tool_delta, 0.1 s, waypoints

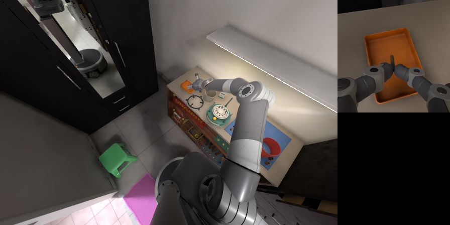R 217 830 747, -31 72 63, 90 0 43, 0, tips 0 -13 175, 30 95 177, 0 10 178, -30 95 176. Base. Camera 905, 0 88 48, 100 0 0

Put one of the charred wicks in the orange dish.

R490500511499501500500t500517491i500500500m500472485r500500500 B501500500
